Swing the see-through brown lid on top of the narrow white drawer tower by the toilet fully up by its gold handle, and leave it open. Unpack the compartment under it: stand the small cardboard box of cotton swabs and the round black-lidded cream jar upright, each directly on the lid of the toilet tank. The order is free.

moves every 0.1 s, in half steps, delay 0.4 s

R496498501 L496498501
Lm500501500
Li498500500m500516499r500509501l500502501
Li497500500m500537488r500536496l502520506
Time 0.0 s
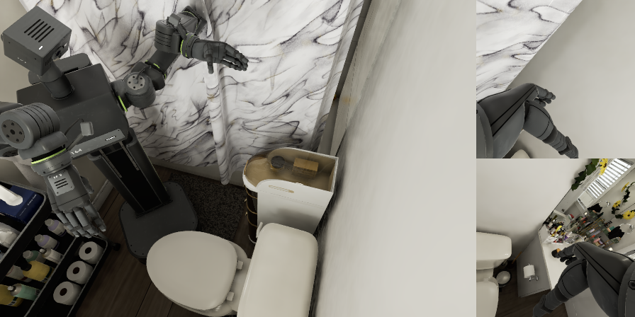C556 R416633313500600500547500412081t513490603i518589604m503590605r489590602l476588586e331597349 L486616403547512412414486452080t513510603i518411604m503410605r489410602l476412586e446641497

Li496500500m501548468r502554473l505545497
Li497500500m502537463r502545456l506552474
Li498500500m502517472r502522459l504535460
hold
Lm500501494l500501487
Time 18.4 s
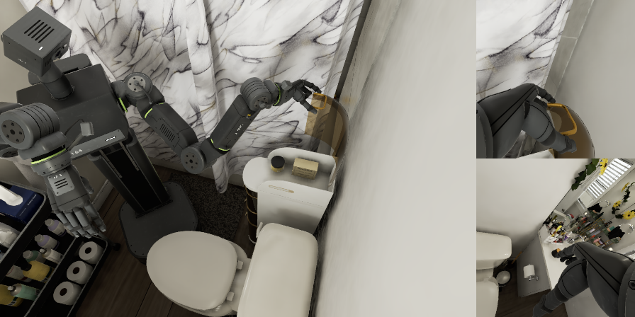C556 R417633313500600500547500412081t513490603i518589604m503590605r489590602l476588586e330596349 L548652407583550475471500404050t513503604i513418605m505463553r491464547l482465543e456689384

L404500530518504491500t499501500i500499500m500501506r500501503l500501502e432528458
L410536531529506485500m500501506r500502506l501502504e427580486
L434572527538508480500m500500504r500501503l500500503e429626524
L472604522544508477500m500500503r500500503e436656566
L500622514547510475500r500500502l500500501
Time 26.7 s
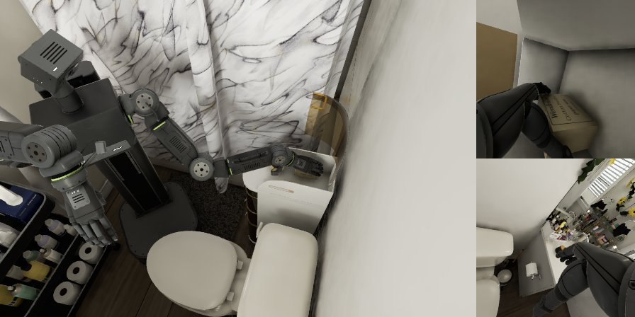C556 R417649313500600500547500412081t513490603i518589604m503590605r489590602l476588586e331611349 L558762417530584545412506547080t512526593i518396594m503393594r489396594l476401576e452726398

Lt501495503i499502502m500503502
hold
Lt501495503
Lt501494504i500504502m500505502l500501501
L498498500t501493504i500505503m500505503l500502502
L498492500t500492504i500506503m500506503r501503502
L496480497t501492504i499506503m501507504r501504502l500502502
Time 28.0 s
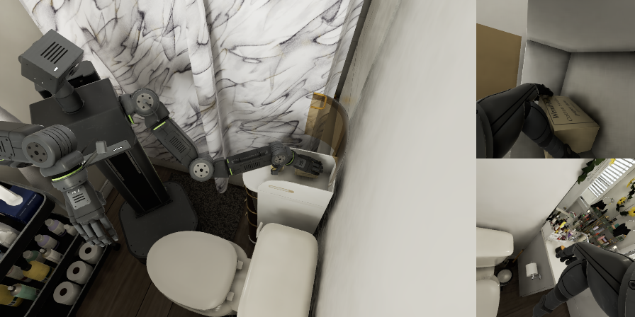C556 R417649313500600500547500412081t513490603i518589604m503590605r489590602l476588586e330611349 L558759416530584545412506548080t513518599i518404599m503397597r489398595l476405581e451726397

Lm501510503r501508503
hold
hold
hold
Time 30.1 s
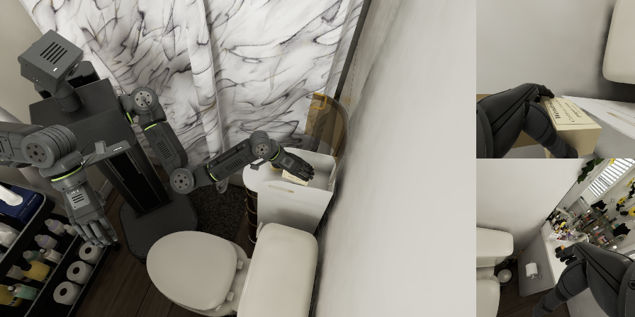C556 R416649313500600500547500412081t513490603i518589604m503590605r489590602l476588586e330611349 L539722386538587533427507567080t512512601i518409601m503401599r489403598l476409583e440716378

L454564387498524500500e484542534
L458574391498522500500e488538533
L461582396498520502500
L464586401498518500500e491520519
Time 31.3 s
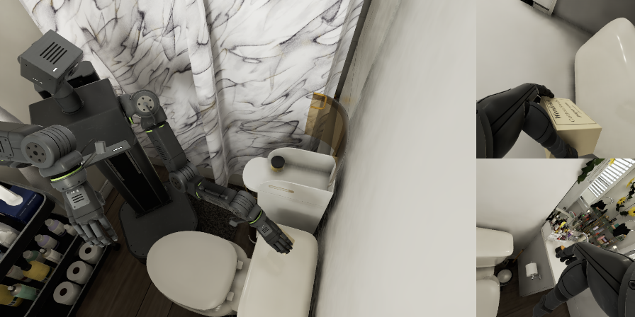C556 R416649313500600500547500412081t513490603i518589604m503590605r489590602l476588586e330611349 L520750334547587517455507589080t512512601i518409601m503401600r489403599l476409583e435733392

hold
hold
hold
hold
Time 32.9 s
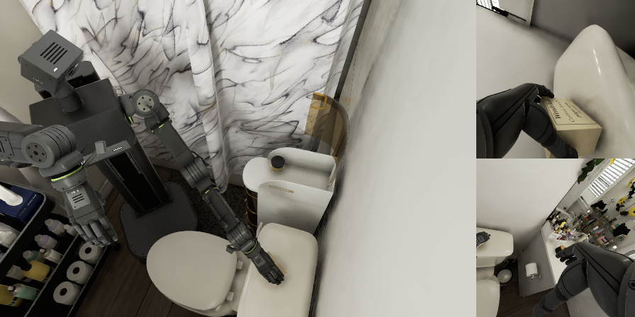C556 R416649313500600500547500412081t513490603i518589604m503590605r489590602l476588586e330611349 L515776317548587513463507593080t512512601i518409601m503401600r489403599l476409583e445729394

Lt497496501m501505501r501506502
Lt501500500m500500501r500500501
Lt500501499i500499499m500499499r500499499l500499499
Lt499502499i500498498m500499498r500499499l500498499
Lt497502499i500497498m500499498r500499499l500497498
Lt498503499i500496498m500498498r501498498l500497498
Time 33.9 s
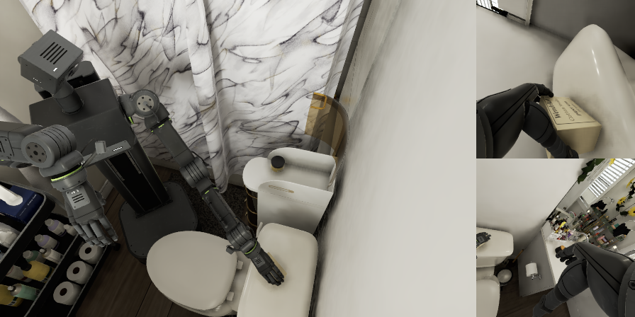C556 R416648313500600500547500412081t513490603i518589604m503590605r489590602l476588586e330611349 L515777317548587512463507593080t511515600i518406599m503398597r488400597l476406582e444729394

L496486501t500501500m500502502
L492466501t501499501l500498498
L489438504t501499501
L485412508500498500500
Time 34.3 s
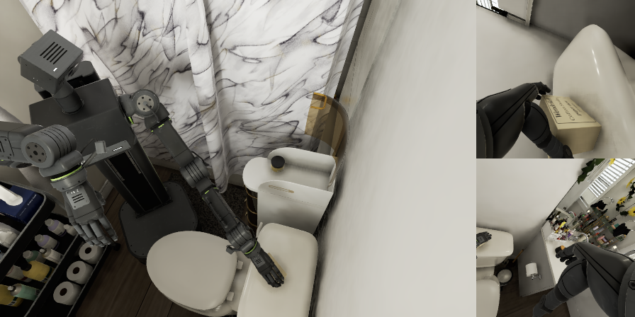C556 R416648313500600500547500412081t513490603i518589604m503590605r489590602l476588586e330611349 L515777317548587512463507593080t512527592i518394593m504392593r489393591l476400576e444729394

L487400528502494498500
L490400559503488494500
L497410591505482493500
L501418612506476489500
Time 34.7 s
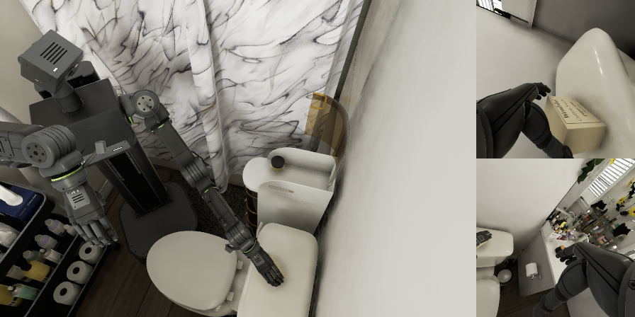C556 R416649313500600500547500412081t513490603i518589604m503590605r489590602l476588586e330611349 L514771317548587512463507593080t513527593i518395594m504394595r489394591l475399574e444730395

L506424623506474489500
L507426625506472489500
L507428627506472489500
L507428627506472487500e491522543
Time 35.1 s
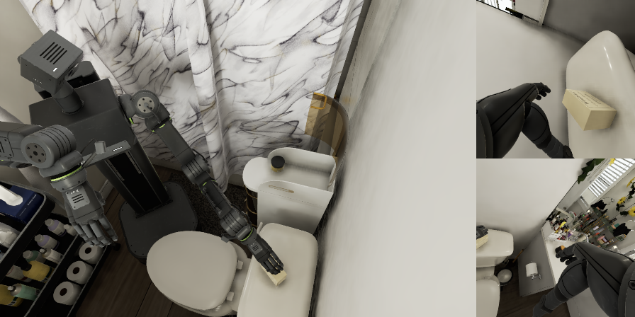C556 R416648313500600500547500412081t513490603i518589604m503590605r489590602l476588586e330611349 L513757325549585516458507590080t513527593i518395594m504394595r489394591l475398574e444734401

L507430627506472487500t500499500m500501500r500501501e465526514
L509432629508470487500t500495503i500503502m500502501e436528481
L508442633508470489500t500499501i499500500m499500500r500502502l501502502e426526469
L509454637508468489500t500496503i500502502m500501501e435522477
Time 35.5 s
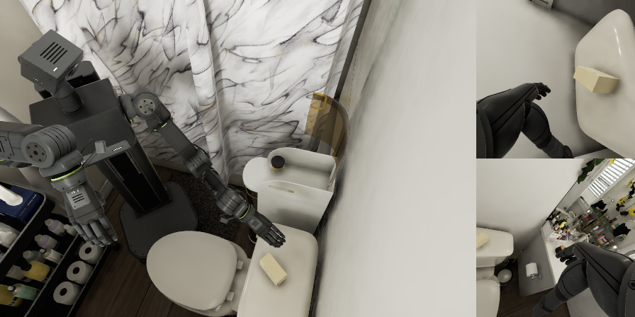C556 R416648313500600500547500412081t513490603i518589604m503590605r489590602l476588586e330611349 L515745344552582525447508584080t513527593i518395594m504394595r489394591l475398574e444739411

L510472642510468490500t500502499m500502501r500502501l501502502e453520502
L514488642510470488500t500498502i500504503m500505504r500504503l501503503e469522529
L517502639508472487500i500506504r500505504l500504504
L517516627508474489500t500497502m500504503l500504504
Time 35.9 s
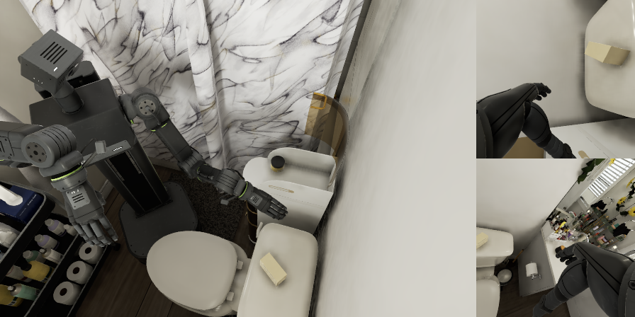C556 R416648313500600500547500412081t513490603i518589604m503590605r489590602l476588586e330611349 L516735364553578534436510576080t513524595i518396595m503395595r489395593l476399575e437743412

L515524616506476489500t500496503i500505504m500505504r500505503l500505504
L515532606506478491500t500498502i500505503m500505504r500505503l500504503
L514534600506480491500t500493504i500507504m500505503r500506503l500504503
L514536596506480491500t500497501m500506503r500505503l500504503
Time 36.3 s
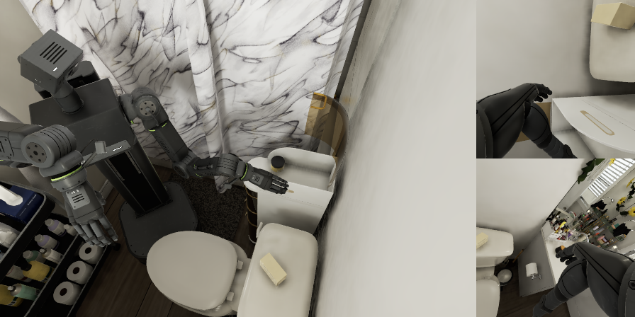C556 R416648313500600500547500412081t513490603i518589604m503590605r489590602l476588586e331611349 L518733385552573545426512566080t513522597i518401598m503399599r489399596l476403579e431746414

L512536595506482491500t500492504i500506503m500506503r500505503l500505503
L512538595506482491500t500494503m500506502r500505502l500504503
L511536589503482492500i500504502m500506501r500505501l500503502
L511530577503484492500t500497501i500501500m500501500l500502502
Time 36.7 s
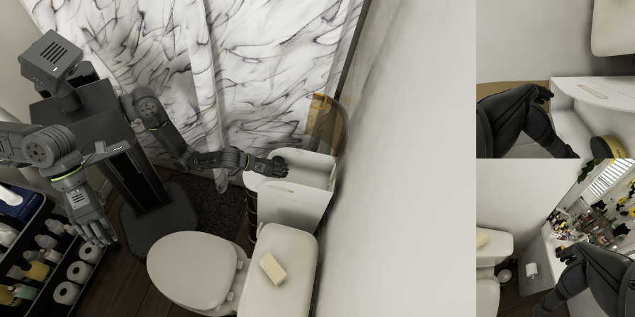C556 R416648313500600500547500412081t513490603i518589604m503590605r489590602l476588586e331611349 L521738402549570552419514557080t513518600i518407602m503405603r489405600l476408583e428749423

L507522556t500491503i500504502m500502501r500502500
L503512533503494496500t500498500i500501500m500501500l501500500
Lt500496501i500504501m500503500l501500500
Lt500502500i500499500m500501500
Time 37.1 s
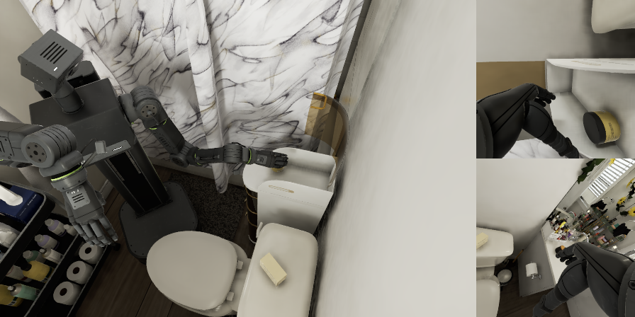C556 R416648313500600500547500412081t513490603i518589604m503590605r489590602l476588586e331611349 L523744416547566558415517550080t513511603i518412605m503412605r489412602l476412586e424751431

hold
L498498502l499500500
hold
L499500504496500501500
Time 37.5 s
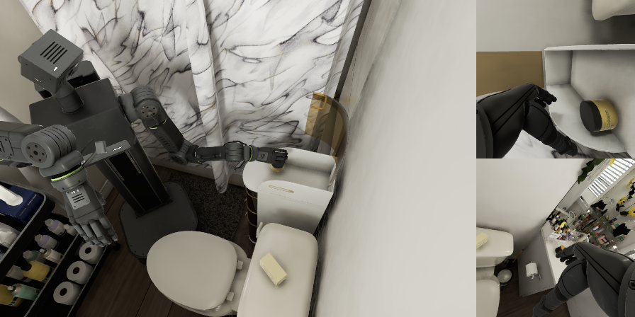C556 R416648313500600500547500412081t513490603i518589604m503590605r489590602l476588586e331611349 L524746422546565561413518547078t513507604i517418606m504414605r489413602l477414587e422752434

L503504505489500504500
L507514507481500507500t500499500r500501500l500499500
L512528512472500507500e508498512
L516546515472500507500t500497501i500501500r500503500l500501500e508498534
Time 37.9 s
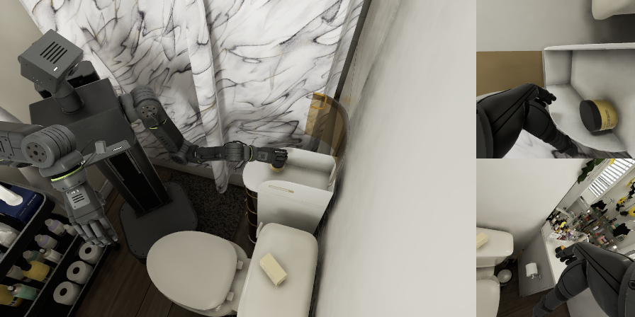C556 R416648313500600500547500412081t513490603i518589604m503590605r489590602l476588586e331611349 L524746422546565561413518547080t513508604i517414605m504413605r489413602l476415587e422752434

L518566515t500492502i500502501m500502500l500501501e509496556
L516574515t499498500i500499500l500498499e506494560
L512574510t500497500i500498499m500501500l500500501e503494551
L507564507t500490501i500503501m500502500e501494541
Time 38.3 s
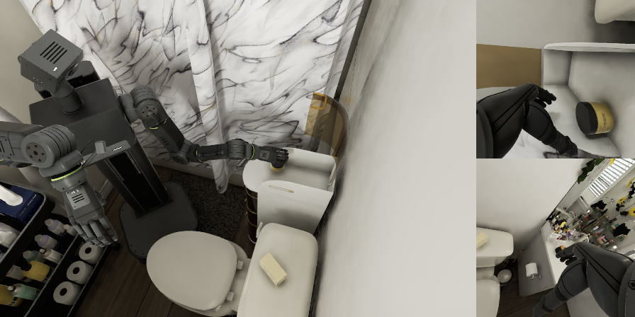C556 R416649313500600500547500412081t513490603i518589604m503590605r489590602l476588586e331611349 L526749423544572554413519545080t513507604i517414605m504413605r489414602l476415587e423752434

L505552505498500500500t500480501i500509502m500505500e503496531
L501538504t500504499i500499499m500502500l500499500e504496523
Ll500501500
Lt501514498i500496498
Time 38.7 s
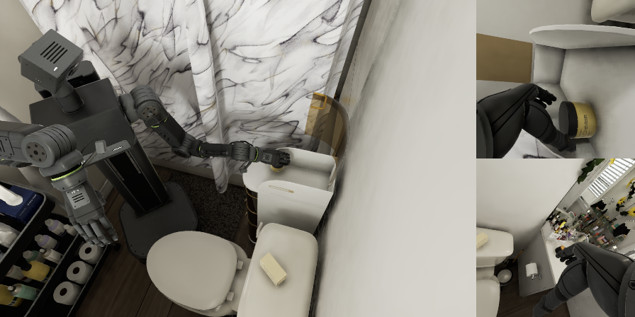C556 R416648313500600500547500412081t513490603i518589604m503590605r489590602l476588586e331611349 L529760425542576550412520544074t513502605i517416606m504415605r489416602l476415587e424751442

Lt500506499i500498499m500499500
Lt500495500i500504500m500506500r500506500l500503501
Lt500487500i500511500m500511500r500512500l500505502
Lt500488500i500512500m500511500r500512500l500506502
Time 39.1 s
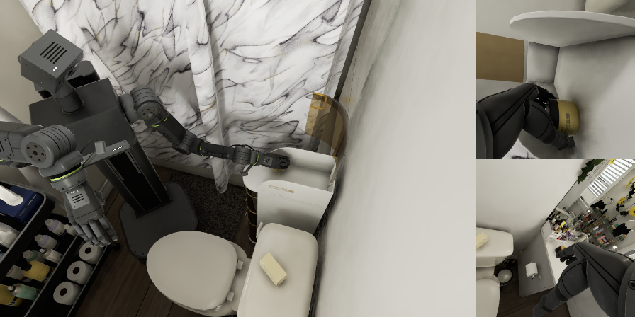C556 R416648313500600500547500412081t513490603i518589604m503590605r489590602l476588586e331611349 L529766425542576549412520543071t513502605i517418606m504418605r489416602l477417588e424750447

Lt500499500i500501500m500499500r500504500l500501500
Lt500490500i500504500m500502499r500503500l499502500
Lt501480499i500508500m500504499
Lt501476498i500512500m500507499r500503500
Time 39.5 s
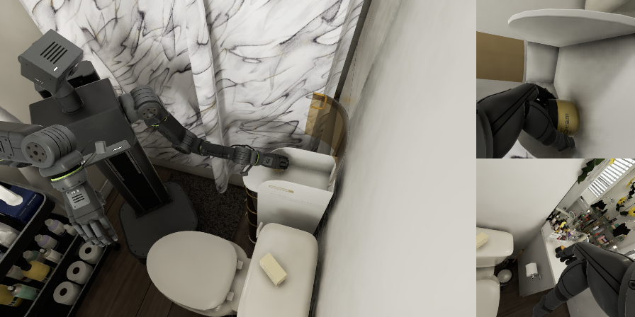C556 R416648313500600500547500412081t513490603i518589604m503590605r489590602l476588586e331611349 L529767425542576549412521543060t513497605i517424605m504424605r489424602l477424591e424750447

Lt501476497i500512499m500508499r500504500
Li500513499m500509499l500500499
Ll500500499
Ll500500499
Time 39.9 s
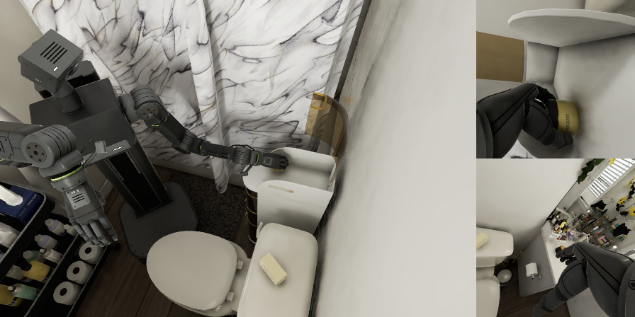C556 R416648313500600500547500412081t513490603i518589604m503590605r489590602l476588586e331611349 L529767425542576549412521543056t513494605i518426605m504425605r489426602l477430593e424750447

Ll499498498
hold
hold
L498496500
L498490500
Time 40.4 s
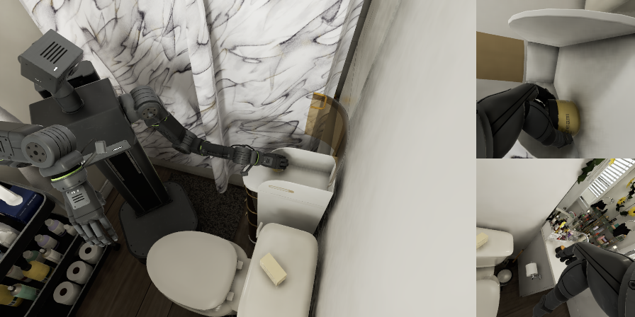C556 R416648313500600500547500412081t513490603i518589604m503590605r489590602l476588586e331611349 L529767425542576549412520543055t513494605i518427605m503425605r489427602l478433594e424750447

L496472497
L495450493
L494420489
L492392485500504500500
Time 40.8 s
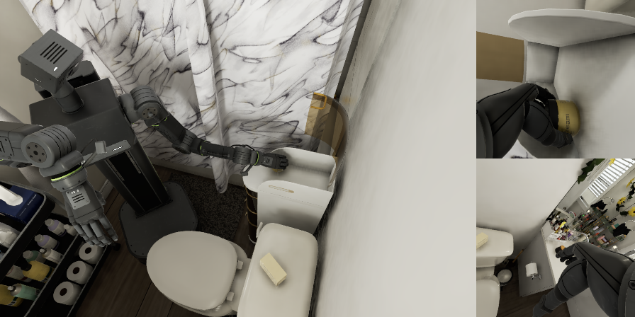C556 R416648313500600500547500412081t513490603i518589604m503590605r489590602l476588586e331611349 L529767425542576549412520543055t513494605i518427605m503425605r489427602l477430592e424750447

L488370486500508500500
L487358484500510500500
L483360467500514500500
L479374444500516500500e545490424
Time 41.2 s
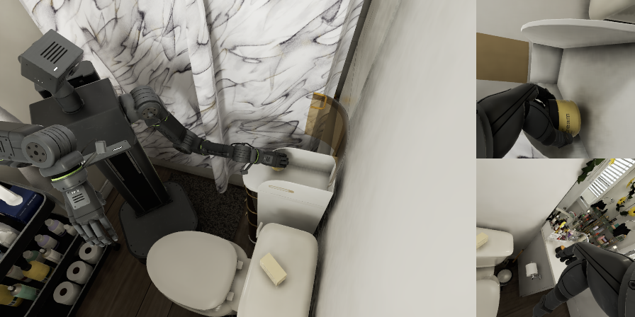C556 R416648313500600500547500412081t513490603i518589604m503590605r489590602l476588586e331611349 L529761424542576549412521544055t513494605i518427605m503426605r489427602l477430592e426750447

L477410411500516500500e516500367
L474448380500514500500e492502342
L473474360500514500500e485496362
L472490351500512500500
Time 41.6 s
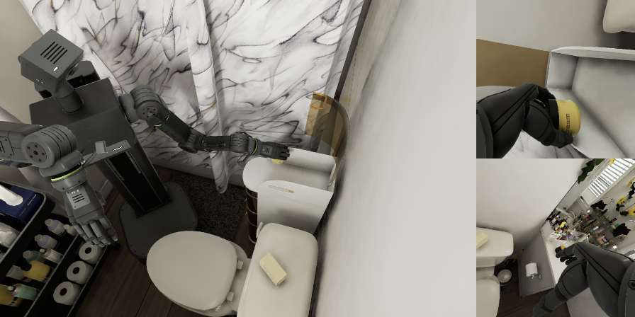C556 R416648313500600500547500412081t513490603i518589604m503590605r489590602l476588586e331611349 L527741421545576547414521548055t513494605i518427605m503426605r489427602l477430592e433748446

L475500350500512498500
L476510352500512498500
L482526353500514498500
L488542358498514500500e497488455
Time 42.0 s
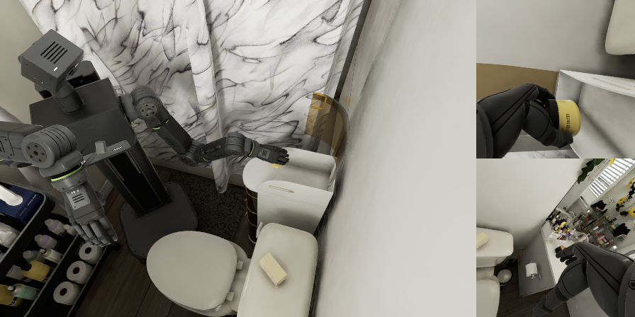C556 R416649313500600500547500412081t513490603i518589604m503590605r489590602l476588586e331611349 L524730405548576543418520554055t513494605i518427605m503426605r489427602l477430592e434748427

L494564367498514500500t499477497i499512500r501504500
L502586381498514500500
L509604398498516500500e518492501
L515618411498516500500e539490523
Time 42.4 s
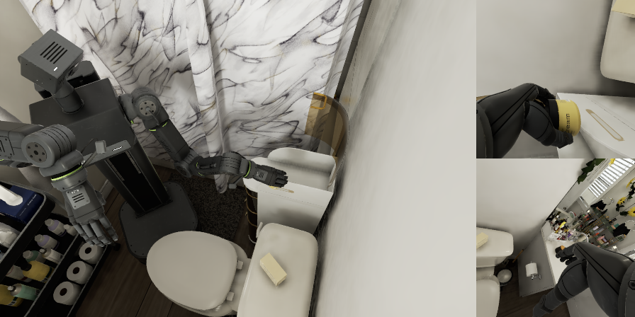C556 R416648313500600500547500412081t513490603i518589604m503590605r489590602l476588586e331611349 L521732382551576541422520559055t513494605i518427605m503426605r489427602l477430592e432745414

L521628424498514500500e549486524
L523632435498512500500e539484507
L522620445498512500500
L518600456498510500500
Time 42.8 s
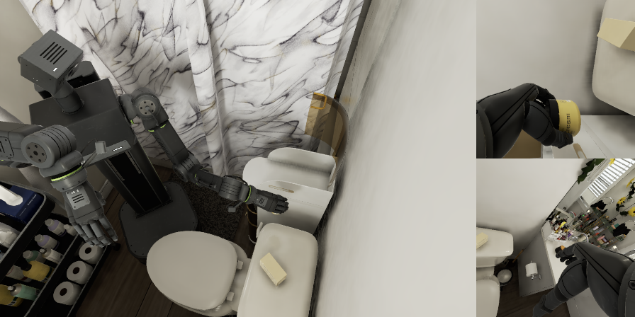C556 R416649313500600500547500412081t513490603i518589604m503590605r489590602l476588586e330611349 L522743362553576537426520564055t513494605i517427605m503426605r490428602l477430592e433744409

L511566471
hold
hold
hold
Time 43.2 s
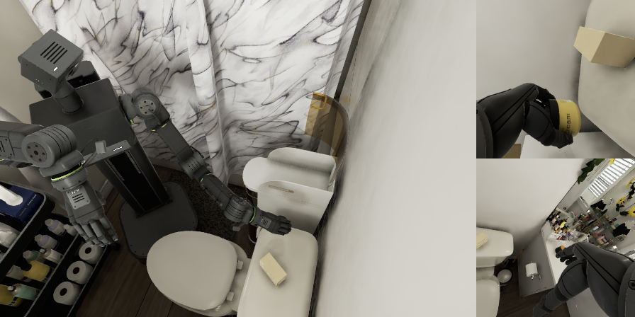C556 R417648313500600500547500412081t513490603i518589604m503590605r489590602l476588586e330611349 L526763351556576534430520569055t513494605i517427606m503426605r490428602l477430592e439742411

hold
L498498502
L498500502t498477497m501507500
L498514502
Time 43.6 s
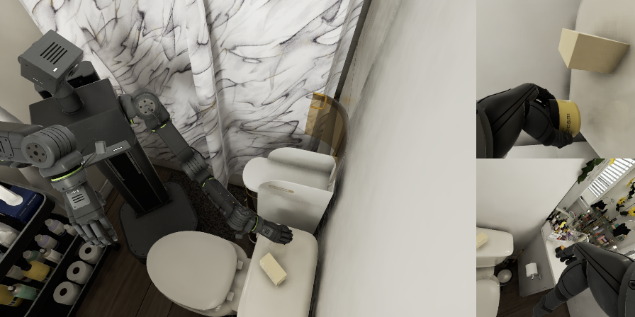C556 R416649313500600500547500412081t513490603i518589604m503590605r489590602l476588586e330611349 L527771347557576532432521571055t513494605i517427606m503426605r490428602l477430592e440740408

L498532502
L496546499
L496550499
L496542499
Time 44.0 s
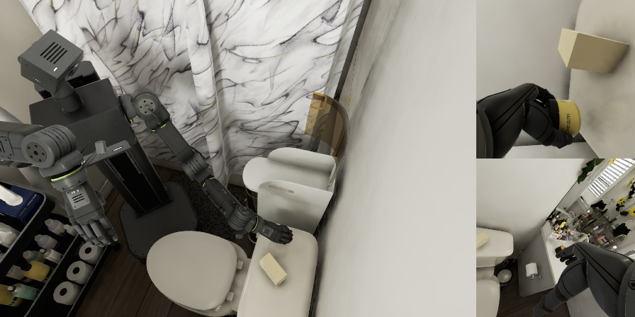C556 R416649313500600500547500412081t513490603i518589604m503590605r489590602l476588586e330611349 L528772347557576532432521571055t513494605i517427606m504426605r490428602l477430592e440740408

L496530501
L496516501
hold
hold
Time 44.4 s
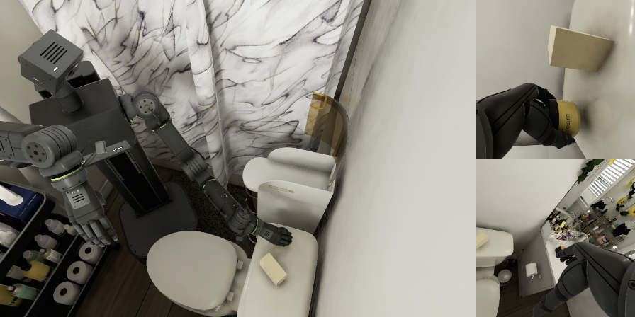C556 R416648313500600500547500412081t513490603i518589604m503590605r489590602l476588586e330611349 L528779347557576532432521571055t512494605i517427606m504426605r490427602l477430592e440740408

hold
L498498500
hold
hold
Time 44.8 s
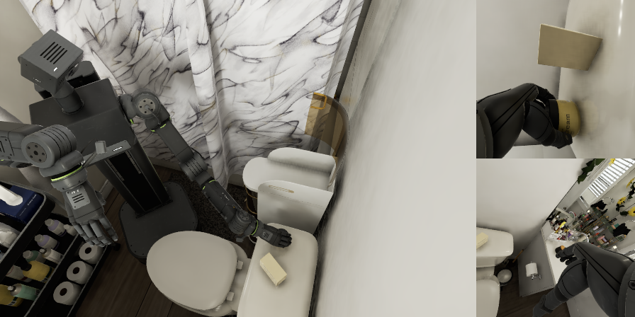C556 R416648313500600500547500412081t513490603i518589604m503590605r489590602l476588586e330611349 L528782347557576532432521571055t512494605i517427606m504426605r490427602l477430592e440740407

Lt500482498i500509499m500506499r500503500
Lt500494500i500503500m500502500r500501500
Lt500501500i500499500m500499500r500499500
Lt500501500i500498500m500498500r500498500l500498500
Lt500501500i500498500m500498500r500498500l500497500
Lt500501500i500497500m500497500r500497500
Lt500506500i500495500m500495500r500493500l501496500
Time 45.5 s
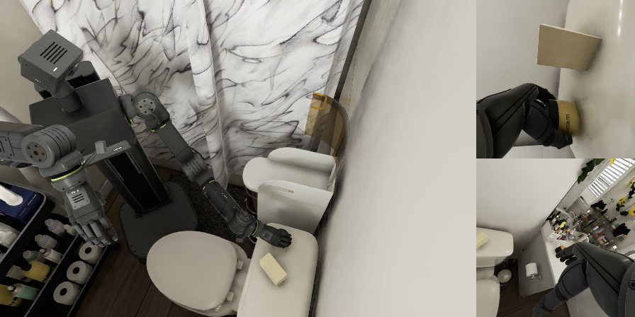C556 R416648313500600500547500412081t513490603i518589604m503590605r489590602l476588586e330611349 L528782347557576532432521571055t512495605i518427605m504426605r489427602l477430592e440740407

L498498502t500507500i500494500m500494500r500492500l501492498
Lm500496500
Ll500494497
L498494502i500499500
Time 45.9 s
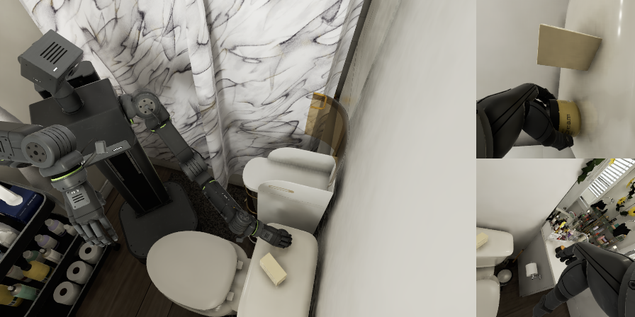C556 R416648313500600500547500412081t513490603i518589604m503590605r489590602l476588586e330611349 L528782347557576532432521571060t512497605i518424605m504423605r489425602l477427592e440739407

L492474499l499497499
L486450498i500499500
L474420496
L464398498t500502500i500497500m500497500r500498500l500497498
